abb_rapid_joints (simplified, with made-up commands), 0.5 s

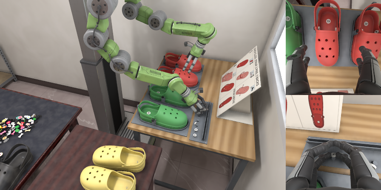R joints -14 -20 45 49 1 -33 109, 581 -92 27, 71 11 -70, 15 -99 -1, 0, tips 18 -6 146, 18 6 146, -18 13 146, -18 -14 146. L joints -3 -13 75 30 58 -146 -27, 429 182 140, -34 3 -94, -3 100 4, 126, tips 19 75 146, 18 -76 146, -18 -76 145, -18 76 145. Torso joints 795. Base. Camera 571 -1011 898, -28 70 -66, 94 34 -3
T_ROB_R: MoveAbsJ [-13.6,-20.0,45.1,49.2,1.4,-33.1,108.6], v10, fine, tool0;
T_ROB_R: g_MoveTo 0.0;
T_ROB_R: Set_thumb [18.0,-6.3,145.7];
T_ROB_R: Set_index [18.4,6.3,145.6];
T_ROB_R: Set_middle [-18.4,13.4,146.0];
T_ROB_R: Set_ring [-18.4,-13.7,146.0];
T_ROB_L: MoveAbsJ [-3.0,-13.2,75.1,29.8,57.7,-145.7,-27.0], v10, fine, tool0;
T_ROB_L: g_MoveTo 126.1;
T_ROB_L: Set_thumb [18.8,75.4,146.1];
T_ROB_L: Set_index [18.4,-76.3,145.7];
T_ROB_L: Set_middle [-18.4,-75.7,145.3];
T_ROB_L: Set_ring [-18.4,75.7,145.5];
Set_torso [794.5];
Set_base [0.0,0.0,0.0];

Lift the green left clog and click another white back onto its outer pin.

T_ROB_R: MoveAbsJ [-13.6,-22.0,47.5,51.2,2.5,-35.8,108.9], v30, fine, tool0;
T_ROB_R: Set_thumb [18.0,-5.1,144.9];
T_ROB_R: Set_index [18.4,3.4,144.1];
T_ROB_R: Set_middle [-18.4,9.2,144.8];
T_ROB_R: Set_ring [-18.4,-9.2,144.3];
T_ROB_L: Set_thumb [18.8,76.2,145.2];
T_ROB_L: Set_index [18.4,-76.1,145.0];
T_ROB_L: Set_middle [-18.4,-75.8,145.3];
T_ROB_L: Set_ring [-18.4,76.1,145.3];
Set_base [-0.1,0.0,0.0];
